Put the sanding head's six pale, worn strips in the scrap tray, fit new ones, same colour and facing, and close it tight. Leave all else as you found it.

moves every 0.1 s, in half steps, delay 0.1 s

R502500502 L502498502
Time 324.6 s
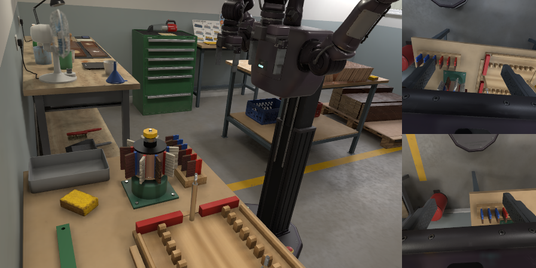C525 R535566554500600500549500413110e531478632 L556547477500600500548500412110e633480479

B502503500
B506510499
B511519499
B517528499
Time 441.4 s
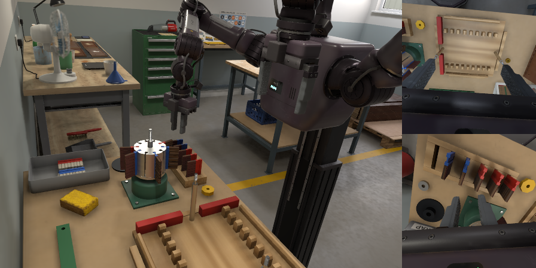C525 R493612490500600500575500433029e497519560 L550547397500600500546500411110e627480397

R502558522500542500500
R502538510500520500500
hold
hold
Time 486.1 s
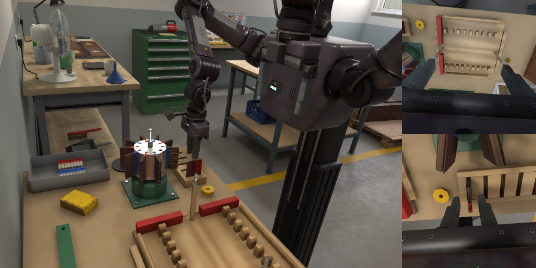C525 R507623468500600500454500589029e497509528 L550547397500600500546500411110e627480397

R502526500e486530492
R500554500e477552488
R498562502
R500554502
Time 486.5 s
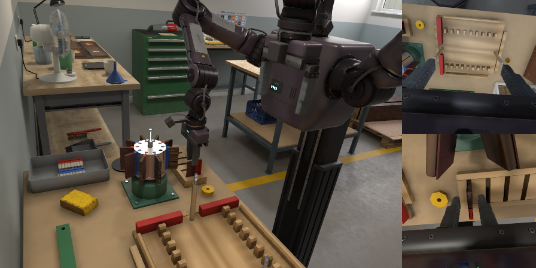C525 R507633468501600500454500589029e494518525 L550547397500600500546500411110e627480397

R502530502
hold
hold
R502498502498498502471
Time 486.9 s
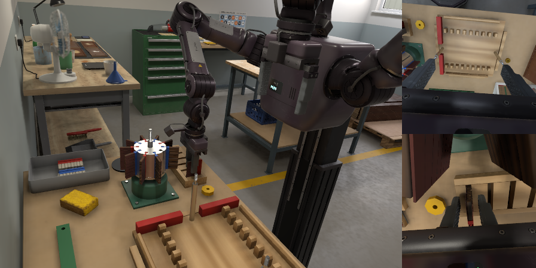C525 R508636468500600500454500589029e493520524 L550547397500600500546500411110e627480397

hold
R500500502500500500500
hold
hold
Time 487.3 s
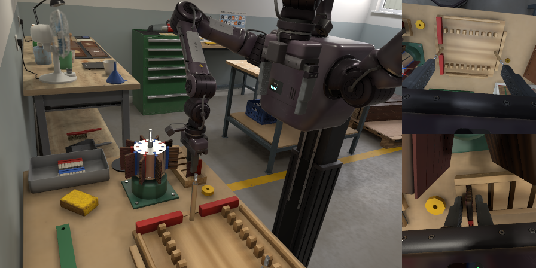C525 R508637468500600500453500588008e493520524 L550547397500600500546500411110e627480397

hold
R502494502
R500476502
R500460502
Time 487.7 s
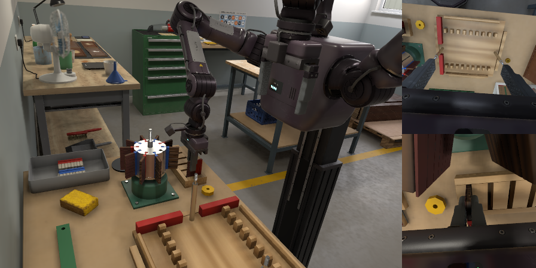C525 R508634468500600500453500588007e493519525 L550547397500600500546500411110e627480397

R502454502
R502458502
R501476504
hold
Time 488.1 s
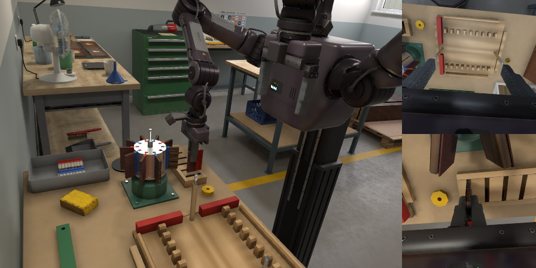C525 R508627468500600500453500588007e495515528 L550547397500600500546500411110e627480397

hold
hold
hold
R502458502
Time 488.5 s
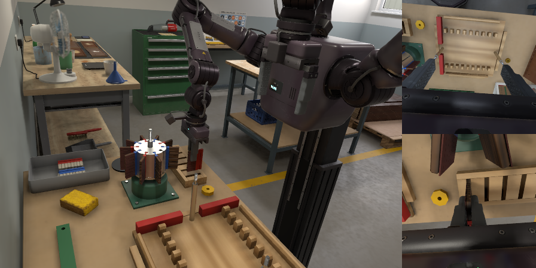C525 R508627468500600500453500588007e495514528 L550547397500600500546500411110e627480397

R502418502e520452523
R500396500500496500500e527442528
R497390496500486500500e531446527
R492396487502460500500e533448514
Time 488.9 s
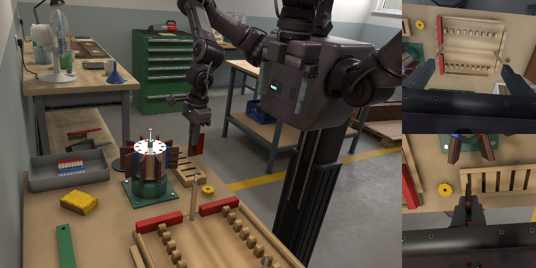C525 R507605467499600499449500586007e500503535 L550547397500600500546500411110e627480397

R484412479502434500500e534454496
R479440471502420500500e529462482
R478466467500416500500e523472471
R478482467500414500500
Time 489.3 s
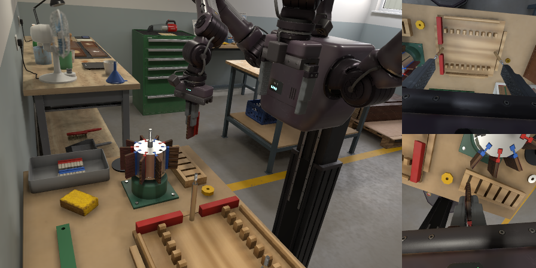C525 R503591461500600500410500544007e507494532 L550547397500600500546500411110e627480397

R478490469500412500500
R479496471500412500500
R479500471498412500500
R478502469498414500500e521490460
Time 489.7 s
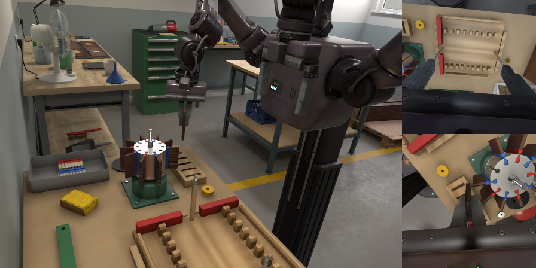C525 R497590454500600500402500478007e511491524 L550547397500600500546500411110e627480397

R478502469500414500500e515498459
R478502469500412500500e503508461
R479506471498416500500e494516467
R482518479498432500500e489522472
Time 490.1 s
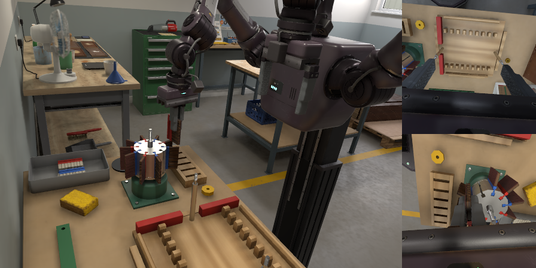C525 R492591446500600500437500422007e512492516 L550547397500600500546500411110e627480397

R487528486500454502500e483528475
R495520495500476502500e485522484
hold
hold
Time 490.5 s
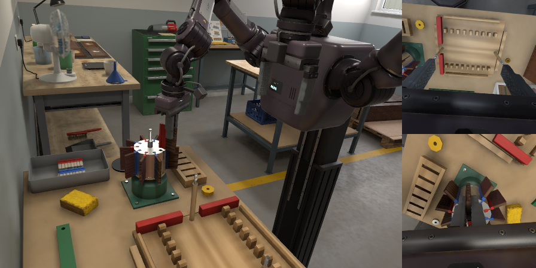C525 R490595444499600500455500410007e510495514 L550547397500600500546500411110e627480397

R503498504500500500500
hold
R501502504
R501510504
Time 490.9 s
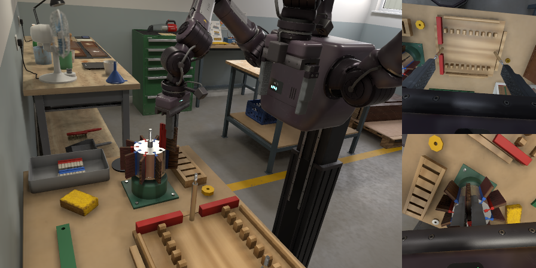C525 R491595444499600500456500410007e510495513 L550547397500600500546500411110e627480397

R501516504
R501518504
R502528502
R502546502
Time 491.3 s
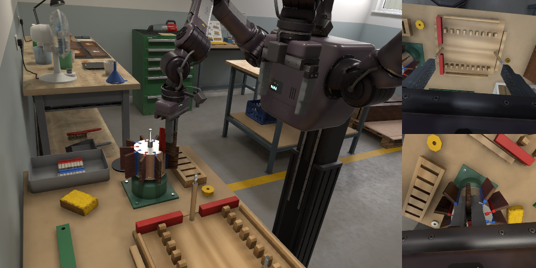C525 R490599444499600500455500410007e509497513 L550547397500600500546500411110e627480397

R500560502e472546489
R500564502e468552492
R501558504
R501542504
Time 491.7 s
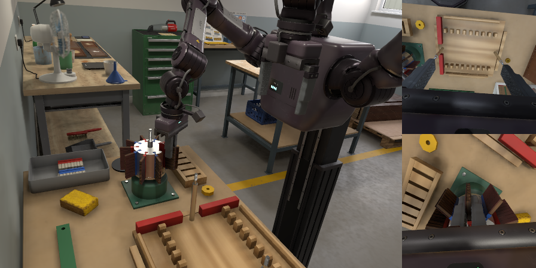C525 R490614444500600500456500410007e503507510 L550547397500600500546500411110e627480397

R501524504
hold
R502500502
hold
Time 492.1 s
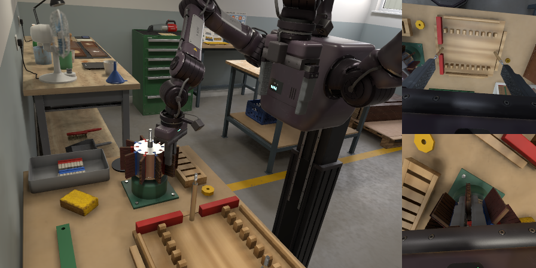C525 R490618444499600500455500410007e502509509 L550547397500600500546500411110e627480397

hold
R500498502500500498519
hold
hold
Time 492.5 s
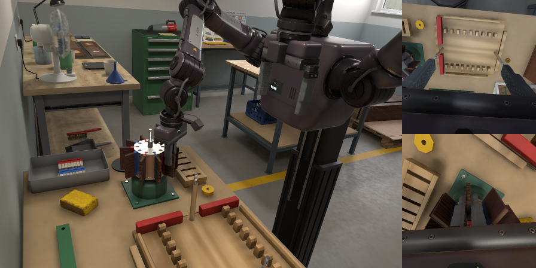C525 R490618444500600500455500410007e502509509 L550547397500600500546500411110e627480397

hold
hold
hold
hold
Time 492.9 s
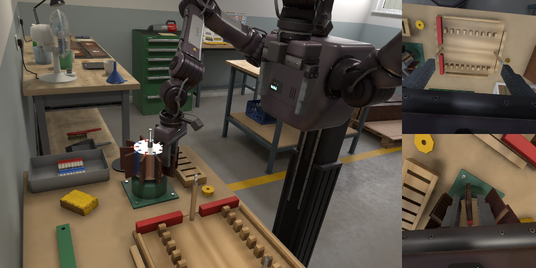C525 R490618444500600500455500410026e502509509 L550547397500600500546500411110e627480397

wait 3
R501458504
R501418508500502500532
R498412531500516500500
R495428552500528500500
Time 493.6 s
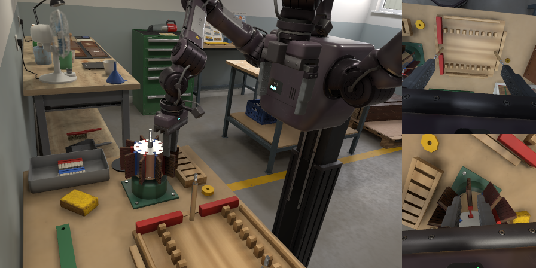C525 R490604446500600500451500413026e504502515 L550547397500600500546500411110e627480397

R494460548500526500500
R491488540500522500500
R481500550500534500500
R466502569500550500500
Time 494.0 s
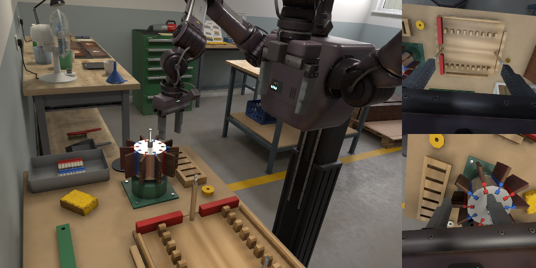C525 R487599457500600500432500426058e503500526 L550547397500600500546500411110e627480397

R444504581500564500500e476530569
R422504585500572500500e475538564
R404506576500574500500e482532544
R398508567500572500500e486526523
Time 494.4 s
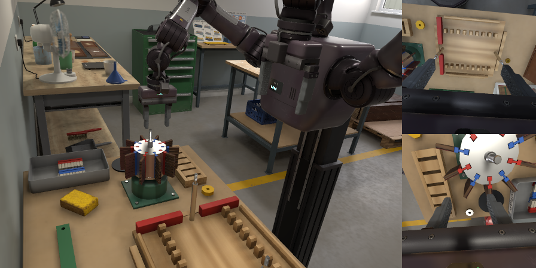C525 R471600474500600500404500471058e499506541 L550547398500600500546500411110e627480397

R403522558500568500500
R408540553500564500500
R427570544500552500500e473564495
R449594532500536502500e470578491
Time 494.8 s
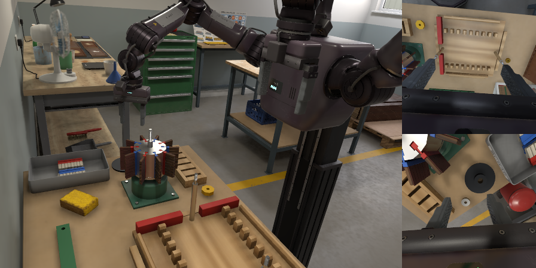C525 R450610486501600499402501519058e494516543 L550547397500600500546500411110e627480397

R473610517500520502500e474582489
R491614506e479580486
R502602500500500502500e485574486
R506578497
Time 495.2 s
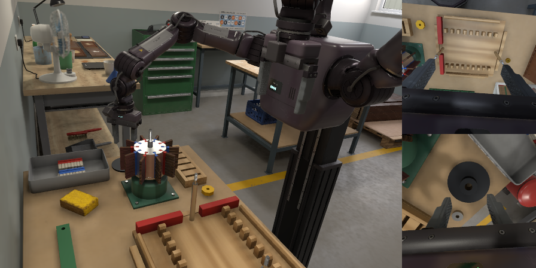C525 R446634489501600500404500528058e490533541 L550547398500600500546500411110e627480397

R504542497
hold
R504498499
hold
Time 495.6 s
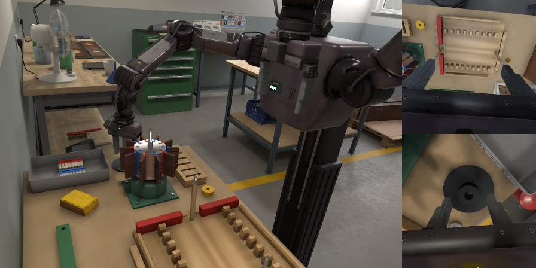C525 R446640489500600500404500528058e489536540 L550547397500600500546500411110e627480397

hold
hold
R502498500
R502498498
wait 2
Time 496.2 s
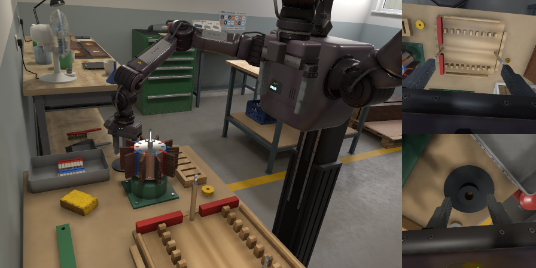C525 R446640488500600500404500528058e489536540 L550547397500600500546500411110e627480397

R504498501
hold
R502510502
R500530502
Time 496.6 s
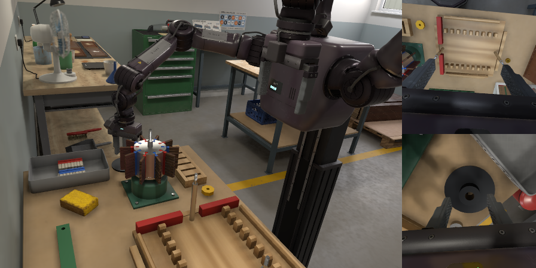C525 R446641488500600500404500528058e489537540 L550547398500600500546500411110e627480397

R500538502
R502534502
R502520502
hold
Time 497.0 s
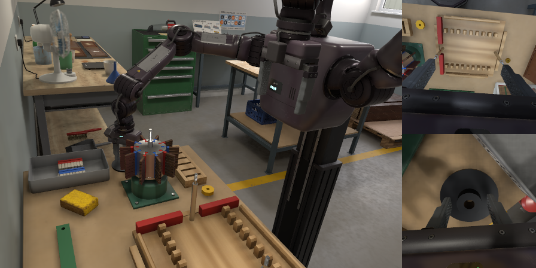C525 R446648488500600500404500528058e489540538 L550547397500600500546500411110e627480397

R502498502
R502498502500500500460
R502498500500500500460
R502500500500500500460
